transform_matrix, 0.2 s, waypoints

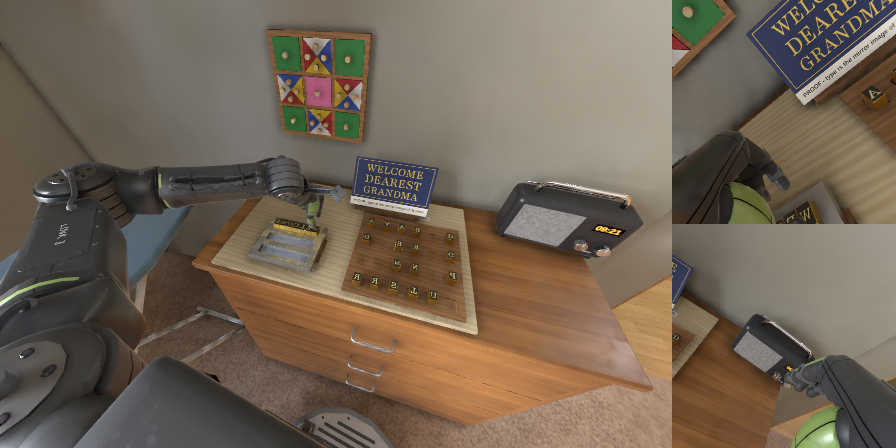R 436 -306 352, 0 0 -100, 100 0 0, 96, tips 15 -12 123, 21 106 124, 4 106 125, -13 107 122, -28 104 102. L 510 273 79, 0 1 -100, -99 -13 0, 16, tips 16 -25 124, 15 -69 125, 7 -43 73, -10 -40 64, -21 -39 59. Base. Head 24 45. Camera 97 32 534, 65 28 -71, 40 -92 0
right matrix: 0.000 1.000 -0.003 0.436 1.000 0.000 0.001 -0.306 0.001 -0.003 -1.000 0.352; gripper: 0.096; thumb: 0.015 -0.012 0.123; index: 0.021 0.106 0.124; middle: 0.004 0.106 0.125; ring: -0.013 0.107 0.122; little: -0.028 0.104 0.102
left matrix: 0.133 -0.991 -0.004 0.510 -0.991 -0.133 0.012 0.273 -0.012 0.002 -1.000 0.079; gripper: 0.016; thumb: 0.016 -0.025 0.124; index: 0.015 -0.069 0.125; middle: 0.007 -0.043 0.073; ring: -0.010 -0.040 0.064; little: -0.021 -0.039 0.059
base: 0.000 0.000 0.000
head: 0.410 0.784

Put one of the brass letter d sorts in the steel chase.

right matrix: 0.000 1.000 -0.003 0.436 1.000 0.000 0.000 -0.306 0.000 -0.003 -1.000 0.353
left matrix: 0.133 -0.991 -0.002 0.518 -0.991 -0.133 0.003 0.223 -0.003 0.002 -1.000 0.079; thumb: 0.015 -0.025 0.124; index: 0.015 -0.068 0.125; middle: 0.006 -0.044 0.074; ring: -0.010 -0.040 0.066; little: -0.021 -0.039 0.060
